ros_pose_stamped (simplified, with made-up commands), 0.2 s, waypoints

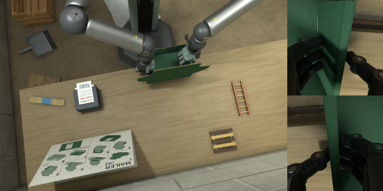R 492 -112 894, 1 0 -100, -1 100 0, 3, tips 0 -11 141, 23 11 144, 0 11 145, -23 10 145. L 484 123 906, 1 0 -100, 0 100 0, 33, tips 0 24 145, 23 -27 147, 0 -27 147, -23 -26 147. Base. Camera 846 -193 2009, -19 4 -98, 19 98 0
right_pose: {position: {x: 0.4922, y: -0.1115, z: 0.8938}, orientation: {x: -0.003, y: 1.000, z: 0.001, w: 0.005}}
right_gripper: {position: 0.0034}
right_thumb: {thumb_x: 0.0000, thumb_y: -0.0105, thumb_z: 0.1413}
right_index: {index_x: 0.0230, index_y: 0.0110, index_z: 0.1445}
right_middle: {middle_x: 0.0000, middle_y: 0.0106, middle_z: 0.1451}
right_ring: {ring_x: -0.0230, ring_y: 0.0102, ring_z: 0.1446}
left_pose: {position: {x: 0.4836, y: 0.1230, z: 0.9062}, orientation: {x: 0.001, y: 1.000, z: 0.000, w: 0.003}}
left_gripper: {position: 0.0332}
left_thumb: {thumb_x: 0.0000, thumb_y: 0.0242, thumb_z: 0.1452}
left_index: {index_x: 0.0230, index_y: -0.0268, index_z: 0.1471}
left_middle: {middle_x: 0.0000, middle_y: -0.0267, middle_z: 0.1470}
left_ring: {ring_x: -0.0230, ring_y: -0.0263, ring_z: 0.1467}
base: {forward: 0.0000, left: 0.0000, turn_left: 0.000}

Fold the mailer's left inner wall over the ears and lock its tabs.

right_pose: {position: {x: 0.4917, y: -0.1129, z: 0.8860}, orientation: {x: -0.004, y: 1.000, z: -0.002, w: 0.003}}
right_gripper: {position: 0.0005}
right_thumb: {thumb_x: 0.0000, thumb_y: 0.0092, thumb_z: 0.1313}
right_index: {index_x: 0.0230, index_y: 0.0004, index_z: 0.1405}
right_middle: {middle_x: 0.0000, middle_y: -0.0011, middle_z: 0.1402}
right_ring: {ring_x: -0.0230, ring_y: 0.0002, ring_z: 0.1408}
left_pose: {position: {x: 0.4829, y: 0.1302, z: 0.8980}, orientation: {x: 0.000, y: 1.000, z: 0.001, w: 0.001}}
left_gripper: {position: 0.0269}
left_thumb: {thumb_x: 0.0000, thumb_y: 0.0181, thumb_z: 0.1453}
left_index: {index_x: 0.0230, index_y: -0.0260, index_z: 0.1471}
left_middle: {middle_x: 0.0000, middle_y: -0.0259, middle_z: 0.1469}
left_ring: {ring_x: -0.0230, ring_y: -0.0257, ring_z: 0.1470}
base: {forward: -0.0001, left: -0.0001, turn_left: 0.000}
